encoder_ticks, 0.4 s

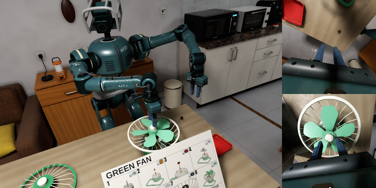R joints 93 15 -88 61 91 -94 152, 579 -93 202, 0 0 -100, -96 29 0, 42. L joints 114 34 -123 77 -66 77 -52, 550 236 198, 0 0 -100, -100 -5 0, 28. Torso joints 415. Base. Camera 1121 -482 759, -72 45 -52, 57 81 -9
3109,2224,1048,2739,3088,980,3778,42,3343,2432,644,2926,1299,2921,1451,28,415,0,0,2048

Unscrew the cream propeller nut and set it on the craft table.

3119,2226,1019,2741,3109,999,3811,42,3348,2432,645,2925,1302,2927,1450,28,411,0,0,2048
